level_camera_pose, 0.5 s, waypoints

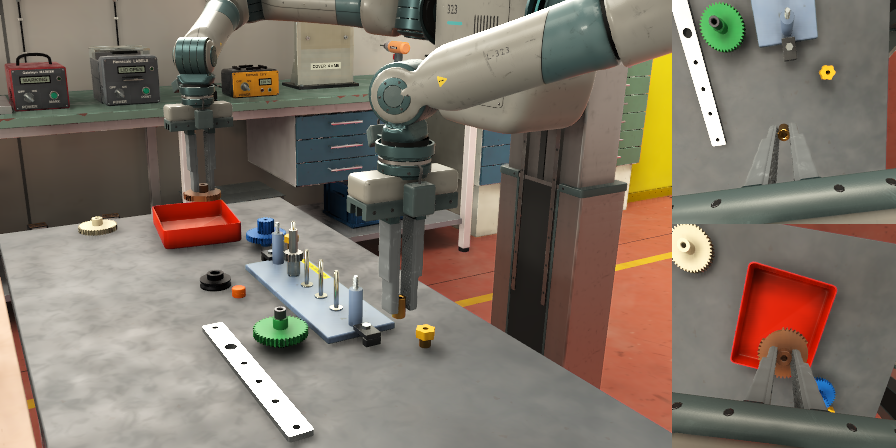R -273 374 1435, 1 100 0, 89 0 46, 21. L 80 365 830, 0 100 0, 89 1 46, 16. Base. Camera 1286, 0 30 95, 100 0 0
R432594609501600500589500546021 L520591458500600500589501546016 B500500500

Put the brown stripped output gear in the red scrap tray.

R428601615500600500589500546000 L520591457500600500589501546000
